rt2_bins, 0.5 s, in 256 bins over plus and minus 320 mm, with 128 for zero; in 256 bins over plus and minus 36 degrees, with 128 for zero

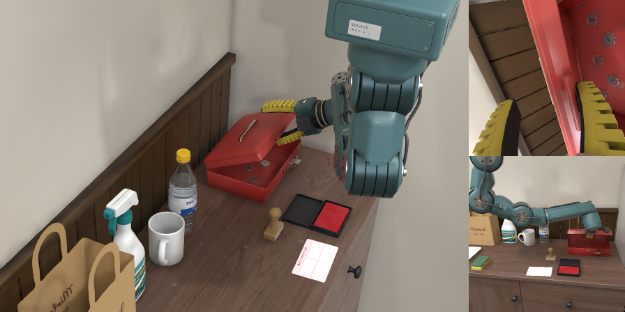R 385 314 957, 3 88 -47, -2 -47 -88, 69. Base. Camera -1184 -191 1995, 77 29 -57, 39 -92 5

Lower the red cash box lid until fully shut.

0 128 124 116 138 127 128 0 128 128 128
